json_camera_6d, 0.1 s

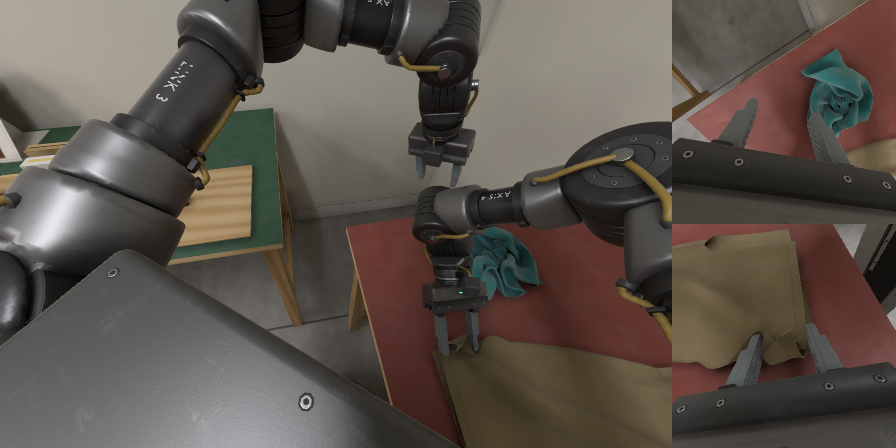R 237 234 507, 8 100 -2, -99 8 -15, 50. L 226 -105 580, 26 53 81, 82 32 -48, 61. Base. Head 28 52. Camera 576, 0 -62 -79
{"right": {"position": [0.237, 0.234, 0.507], "rotation": [0.149, -0.027, -0.989, -0.986, 0.077, -0.150], "gripper": 0.050}, "left": {"position": [0.226, -0.105, 0.580], "rotation": [0.514, -0.783, 0.350, 0.817, 0.324, -0.477], "gripper": 0.061}, "base": [0.000, 0.000, 0.000], "head": [0.489, 0.907]}

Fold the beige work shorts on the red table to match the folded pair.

{"right": {"position": [0.236, 0.228, 0.508], "rotation": [0.148, -0.028, -0.989, -0.986, 0.078, -0.150], "gripper": 0.050}, "left": {"position": [0.226, -0.105, 0.580], "rotation": [0.514, -0.783, 0.350, 0.817, 0.324, -0.477], "gripper": 0.061}, "base": [0.000, 0.000, 0.000], "head": [0.489, 0.906]}
